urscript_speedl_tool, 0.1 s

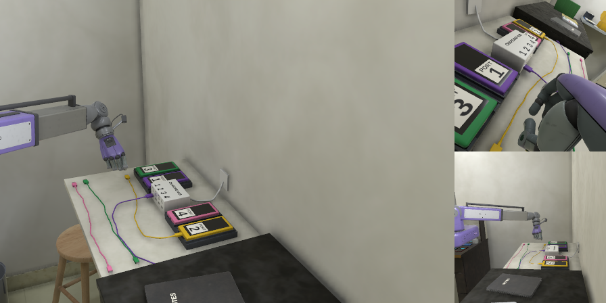R -349 727 1494, 21 97 10, 44 0 -90, 0, tips 17 37 104, 19 58 104, 6 36 87, -9 31 79, -18 32 70. Base. Camera 781, 1 39 92, 100 -3 0

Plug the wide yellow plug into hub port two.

speedl(in_tool([-0.019, -0.114, 0.026, 0.06, 0.05, -0.01]), a=5)
rq_move(255)
set_thumb([0.000, 0.000, 0.000])
set_index([0.000, 0.000, 0.000])
set_middle([0.000, 0.000, 0.000])
set_ring([0.000, 0.000, 0.000])
set_little([0.000, 0.000, 0.000])
set_base([0.000, 0.000, 0.00])
